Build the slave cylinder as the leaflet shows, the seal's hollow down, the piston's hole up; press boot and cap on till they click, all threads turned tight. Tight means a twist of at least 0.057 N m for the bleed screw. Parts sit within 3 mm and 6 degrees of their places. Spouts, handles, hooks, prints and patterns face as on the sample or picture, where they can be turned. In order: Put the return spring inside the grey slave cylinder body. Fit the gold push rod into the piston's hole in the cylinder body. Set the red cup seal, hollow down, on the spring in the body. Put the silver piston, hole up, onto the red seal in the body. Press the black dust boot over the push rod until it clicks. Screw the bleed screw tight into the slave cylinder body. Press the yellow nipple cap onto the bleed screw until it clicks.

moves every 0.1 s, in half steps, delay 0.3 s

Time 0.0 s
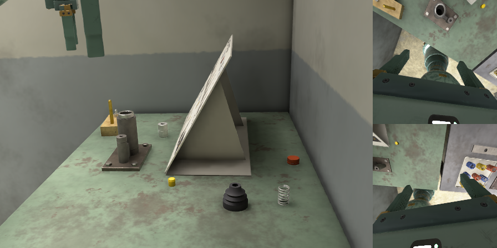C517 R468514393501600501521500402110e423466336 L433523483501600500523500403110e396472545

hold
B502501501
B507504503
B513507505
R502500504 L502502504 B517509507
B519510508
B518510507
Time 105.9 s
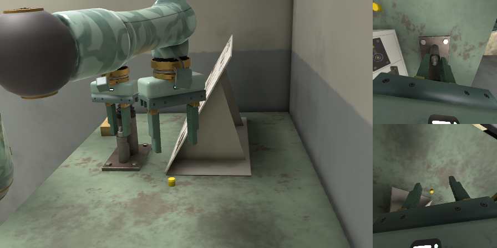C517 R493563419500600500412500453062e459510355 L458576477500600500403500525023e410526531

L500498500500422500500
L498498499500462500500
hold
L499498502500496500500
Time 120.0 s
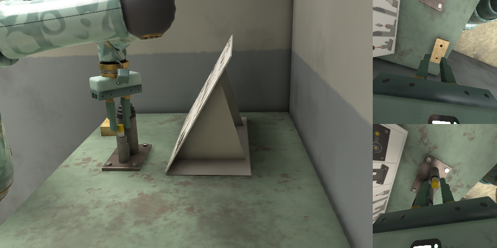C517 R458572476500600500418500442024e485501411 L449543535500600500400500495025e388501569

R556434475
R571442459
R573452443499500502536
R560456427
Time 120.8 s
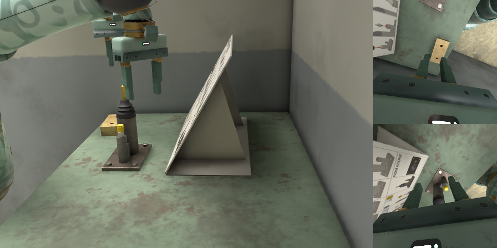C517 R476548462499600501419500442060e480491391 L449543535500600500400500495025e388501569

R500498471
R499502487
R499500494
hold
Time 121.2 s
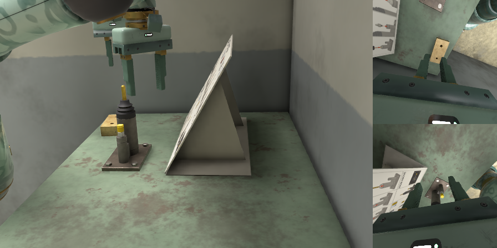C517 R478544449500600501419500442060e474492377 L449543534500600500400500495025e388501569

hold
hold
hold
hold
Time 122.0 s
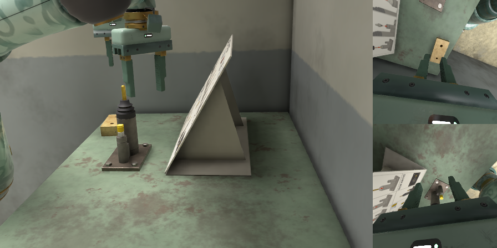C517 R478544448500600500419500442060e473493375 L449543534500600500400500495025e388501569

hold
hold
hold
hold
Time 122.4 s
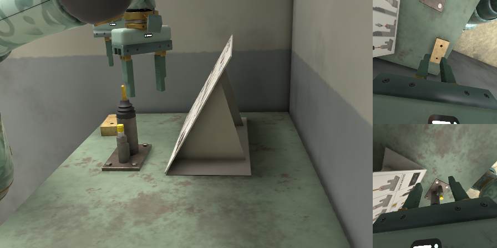C517 R478544448500600500419500442060e473493375 L449543534500600500400500495025e388501569

done
